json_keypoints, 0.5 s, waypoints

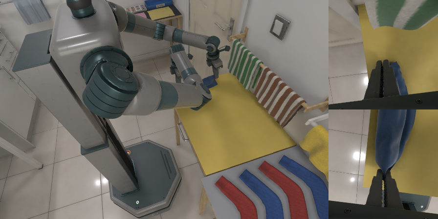R 405 238 813, 0 0 -100, -1 -100 0, 5. L 673 237 808, 23 0 -97, -2 -100 -1, 3. Base. Camera 132 -585 1641, 12 63 -77, 95 -30 -9
{"right": {"points": [405.5, 238.3, 933.4, 405.5, 250.8, 813.4, 405.2, 225.7, 813.4]}, "left": {"points": [646.1, 236.1, 925.2, 672.9, 225.1, 808.2, 673.3, 248.2, 808.4]}, "base": [0.0, 0.0, 0.000]}

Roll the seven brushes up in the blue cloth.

{"right": {"points": [405.7, 240.4, 943.4, 405.5, 251.9, 823.4, 405.2, 228.6, 823.4]}, "left": {"points": [645.3, 236.8, 941.2, 672.3, 227.0, 824.2, 672.4, 248.0, 824.4]}}
